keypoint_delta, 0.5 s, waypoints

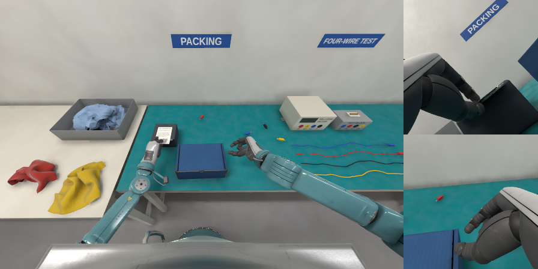R 127 473 315, -65 70 29, 38 -3 92, 10, tips 15 29 124, 15 64 126, 6 44 75. L -199 534 388, 7 57 82, -4 82 -57, 0, tips 15 -38 125, 16 -55 126, 6 -44 74. Base. Head 0 50. Camera 615, 0 77 64, 100 0 0

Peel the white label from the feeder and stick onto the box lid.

R500501498501500505498500497t500500500i500500500m500500500 L500472507501500499501500499t501488495i502514495m500500496
